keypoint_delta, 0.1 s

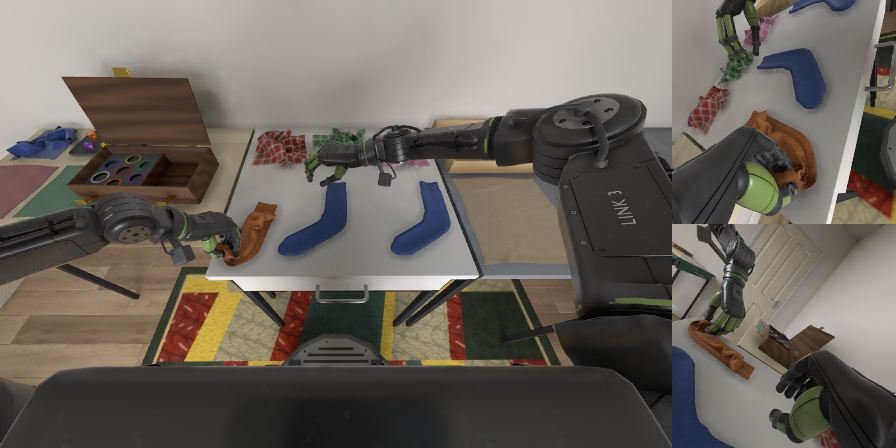R -50 429 444, -53 85 5, -84 -53 8, 21, tips 15 29 124, 21 65 125, 4 65 125, -12 65 122, -27 67 109. L -264 490 262, -8 99 -10, -61 -12 -78, 13, tips 15 -32 124, 21 -59 125, 4 -61 125, -13 -59 122, -28 -60 110. Base. Head 0 55. Camera 1292, 0 82 57, 100 0 0

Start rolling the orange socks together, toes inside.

R500500500504502500497497500t500500500i500500500m500500500r500500500l500500500 L513501517488493483471495462t500492498i500505499m500503499r500504500l501504500 B500500500 E499500
